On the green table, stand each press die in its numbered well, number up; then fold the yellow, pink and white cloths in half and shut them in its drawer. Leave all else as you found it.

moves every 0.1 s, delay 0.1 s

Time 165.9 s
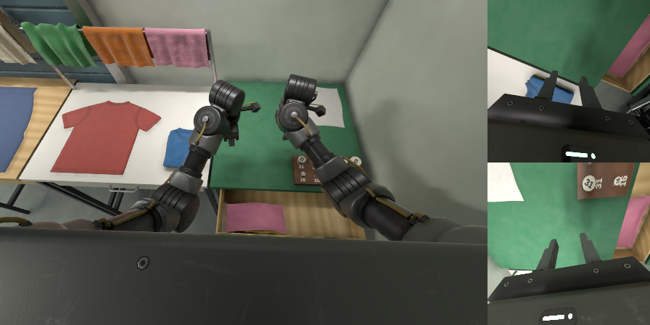C561 R535652365499600510512510401042e562620296 L488652359499599510512510401042e456626288

R503475545496497499500 L506475539495496500500
R503476545496496499500 L506475539495496499500
R502476544496496499500 L506475538496497499500
R502481535497497500500 L504480530497497499500
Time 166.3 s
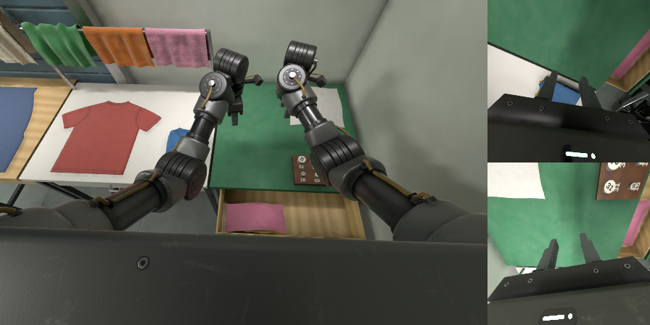C561 R536642382500600503517503402042e552604310 L490642374499600503517503402042e461612304

R501485525498498500500 L503485522
R501492513 L502492511499499500500
L501496504
L501499500
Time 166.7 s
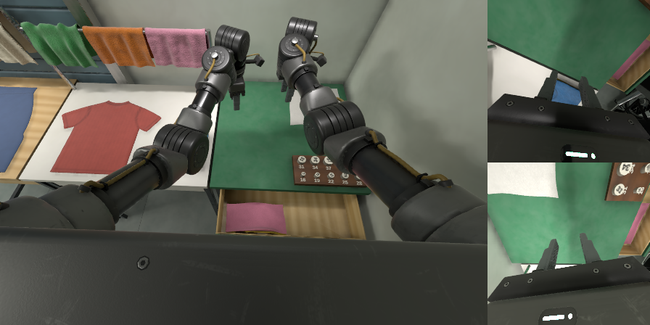C561 R537636393500600499520499402042e546589319 L491636383500600500520500402042e463600313

L500499500
hold
B500500496
B500500485
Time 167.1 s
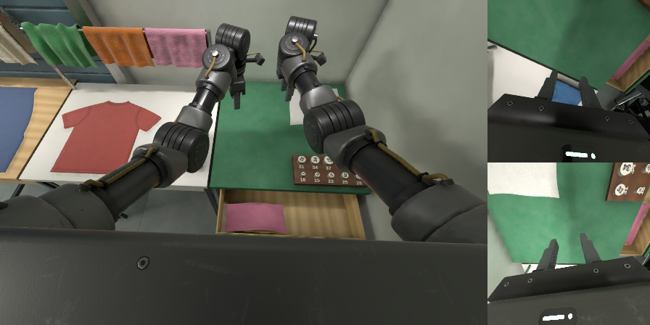C561 R537636393500600500520500402042e546589319 L492636383500600500520500402042e463600314

B500500469
R503499499 L503500500 B500500452
B500500440
R504500499 B500500431
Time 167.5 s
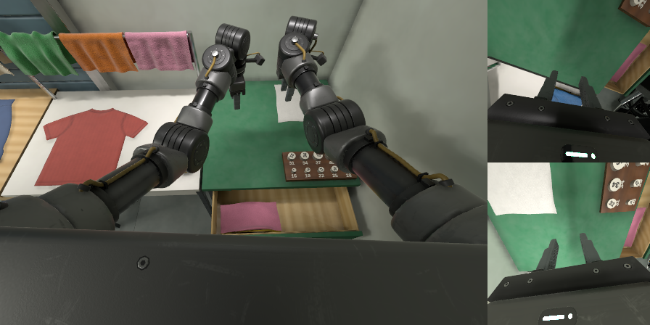C561 R537636393500600500520500402042e545589320 L492636384500600500520500402042e462600313

R502500499 L502499499 B500500427
B500500425
B500500429
B500500438
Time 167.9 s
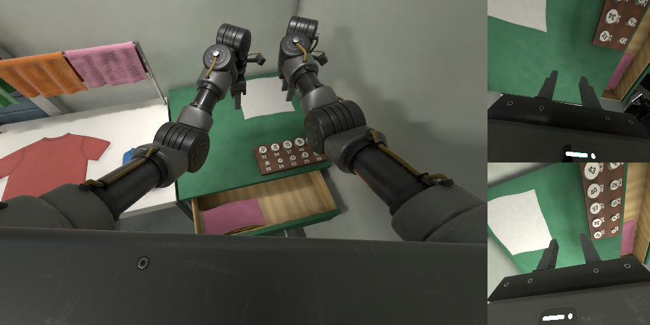C561 R538636393500600500520500402042e544589320 L492636383500600500520500402042e461599313

R499500500 B500500450
L498500500 B500500465
R497500500 B500500481
R496499500 L496500500 B503500495
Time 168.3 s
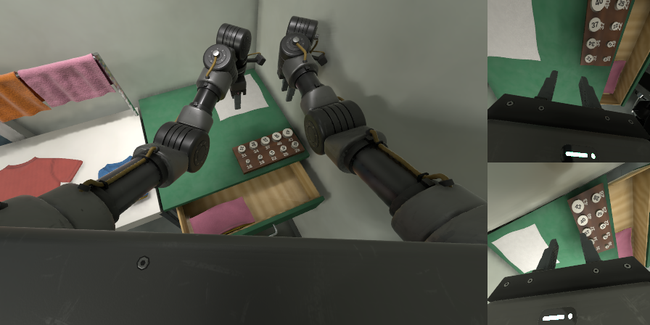C561 R537636393499600500520500402042e545589319 L492636384499600500520500402042e462599313

B513500506
B526500512
B538501517
B548501522
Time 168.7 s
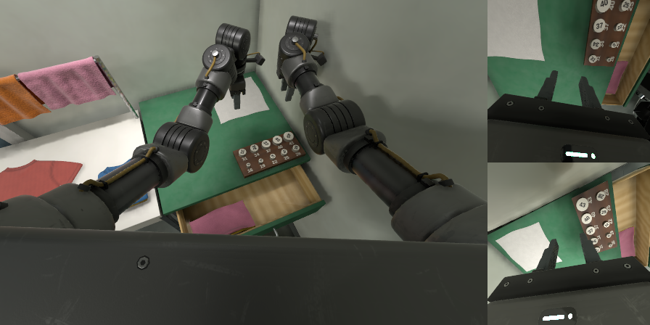C561 R537635394500600501520501402042e547589319 L492635384500600501520501402042e464600314

R499503504 L499503504 B556501525
R498501502 B561501525
B561502527
B560502527
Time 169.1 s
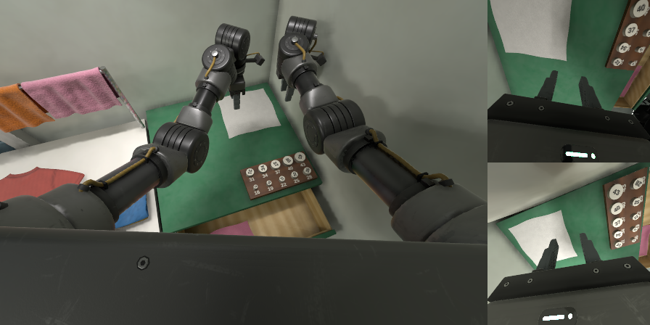C561 R537636393500600500520500402042e547589315 L491636383500600500520500402042e464600310

B556501524
B548501519
B539501517
R501498497 L501498497 B527500512
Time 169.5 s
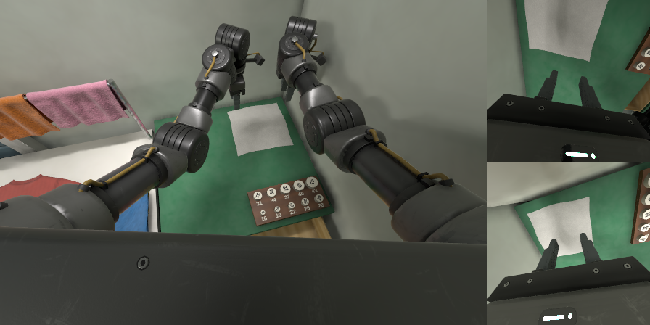C562 R537637393500600500520500402042e547588316 L491637383500600499520500402042e464600311

B514500505
hold
hold
hold
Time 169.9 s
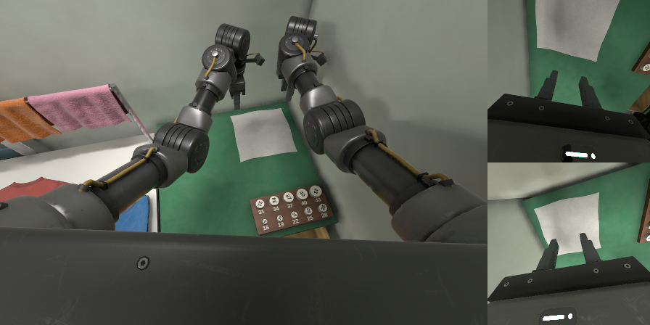C561 R537636393500600500520500402042e546589319 L492636383500600500520500402042e463600313

hold
hold
hold
hold
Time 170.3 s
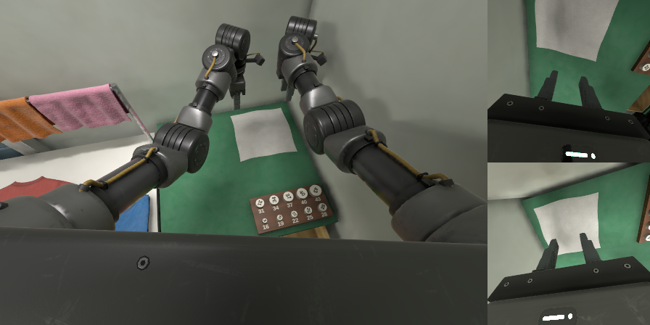C562 R537636393500600500520500402042e546589318 L492636383500600500520500402042e463600313

hold
R500500499 L500500499
R500504500e500504500 L500504500e500504500
R500510501e500510500 L500510501e500510500
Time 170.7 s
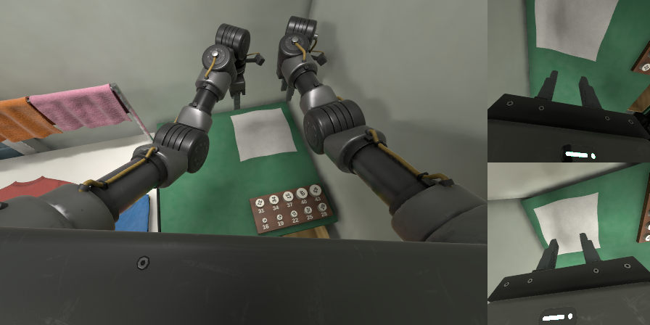C561 R537636393500600500520500402042e546589319 L492636384500600500520500402042e463600314

R500516500e500517500 L500516500e500517500
R500521500e500521500 L500521500e500521500
R500526500e499524499 L500526500e500524499
R500530500e499525499 L500530500e499526499
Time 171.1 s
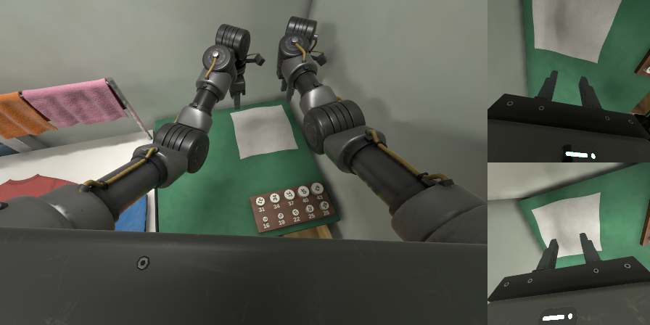C561 R537637393500600500520500402042e546588319 L492637383500600500520500402042e463599314

R500528500e499525499 L500528500e500525499
R500525500e500524500 L500525499e500524500
R500523499e500524500 L500523499e500524500
R500523499e500524500 L500523499e500524500
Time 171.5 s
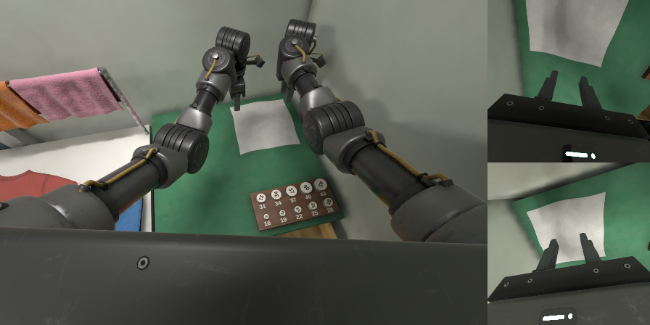C561 R537638393500600500520500402042e546588319 L492638383500600500520500402042e463599313

R500523499e500524500 L500523500e500524500
R500523500e500524500 L500523500e500524500
R500523500e500523500 L500523500e500524500
R500524500e500524500 L499524500e500524500
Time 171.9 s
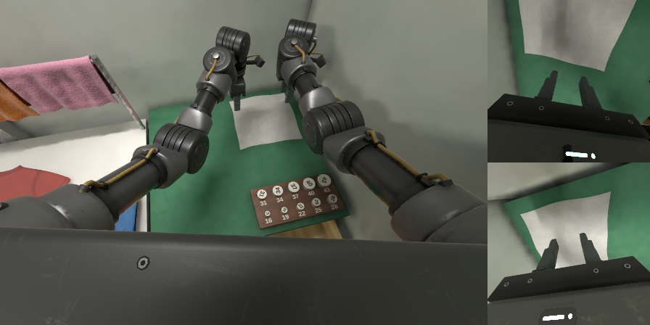C561 R537638393500600500520500402042e546588319 L492638383500600500520500402042e463599313

R500523500e500523500 L499523500e500523500
R500523500e500523500 L500523500e500523500
R500522500e500523500 L501523500e500523500
R500522500e500523500 L500522500e500523500
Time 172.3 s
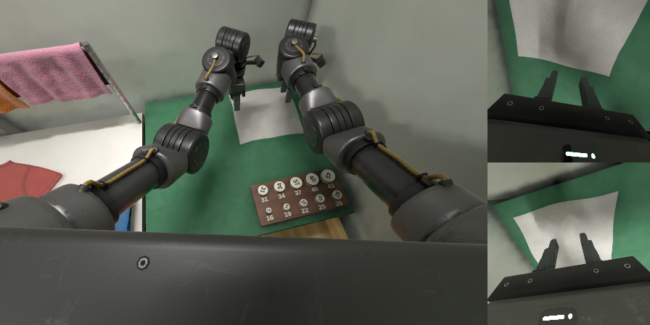C561 R537638393500600500520500402042e546588319 L492638383500600500520500402042e463599313

R500523500e500524500 L500523500e500524500
R500523500e500524500 L500523500e500524500
R500521500e501524500 L500521499e501524500
R500516500e501521501 L500516500e501521501
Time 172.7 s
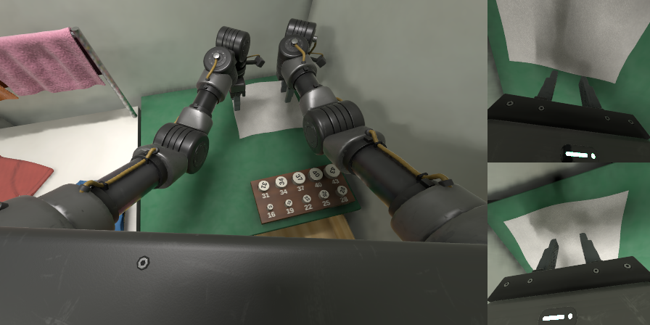C561 R537638393500600500520500402042e546588319 L492638383500600500520500402042e463599313

R500509500e501513501 L500509500
hold
hold
hold
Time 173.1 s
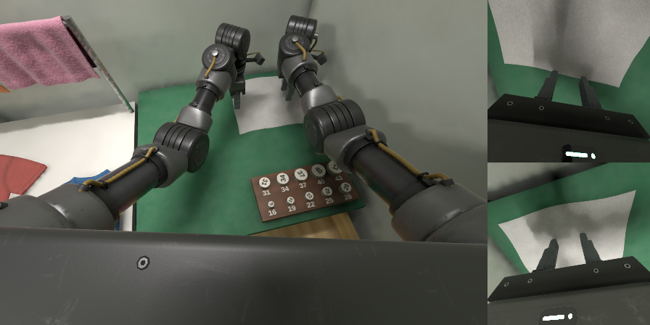C561 R537636393500600500520500402042e546589319 L492636383500600500520500402042e463600314

hold
hold
R504502501 L504502501
R509503503 L509503503
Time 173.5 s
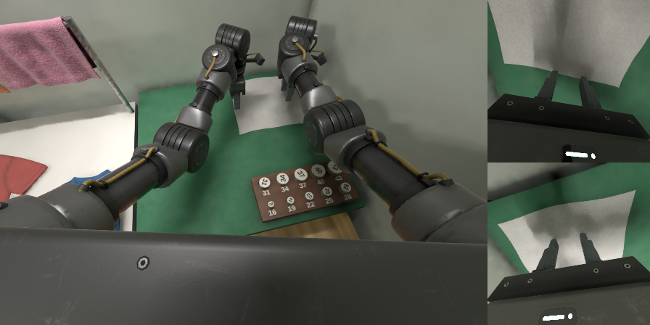C561 R537636393500600500520500402042e546589319 L492636383500600500520500402042e463600314

R514505505 L513504505
R515507505 L514506506
R513509504 L512508504
R509509503 L509509503
